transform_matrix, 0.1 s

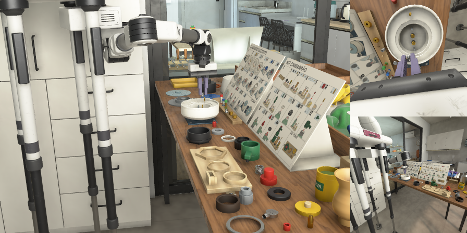R 543 -178 110, 1 0 -100, -97 25 -1, 11. Base. Camera -273 -1662 527, 40 87 -29, 90 -43 -3
matrix: -0.254 -0.967 0.009 0.543 -0.967 0.254 -0.001 -0.178 -0.001 -0.009 -1.000 0.110; gripper: 0.011
base: 0.000 0.000 0.000

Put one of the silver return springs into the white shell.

matrix: -0.306 -0.952 0.002 0.526 -0.952 0.306 -0.001 -0.175 0.001 -0.002 -1.000 0.088; gripper: 0.008
